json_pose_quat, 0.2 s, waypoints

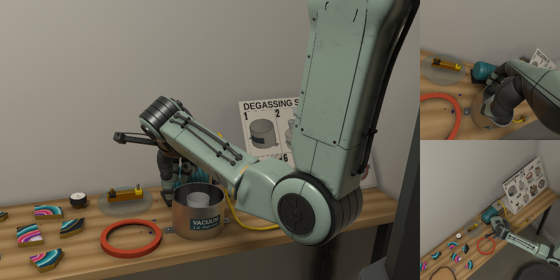R 545 -29 117, 8 -7 -99, 68 -72 11, 58, tips 20 18 149, 31 94 150, 8 94 150, -14 49 78. Camera -235 414 578, 77 -53 -36, -56 -83 3
{"arm": {"position": [0.545, -0.029, 0.117], "rotation": [0.049, 0.928, 0.370, 0.022], "gripper": 0.058, "thumb": [0.020, 0.018, 0.149], "index": [0.031, 0.094, 0.150], "middle": [0.008, 0.094, 0.150], "ring": [-0.014, 0.049, 0.078]}}

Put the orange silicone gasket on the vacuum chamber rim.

{"arm": {"position": [0.572, 0.008, 0.106], "rotation": [0.033, 0.933, 0.357, 0.016], "gripper": 0.057, "ring": [-0.013, 0.048, 0.079]}}
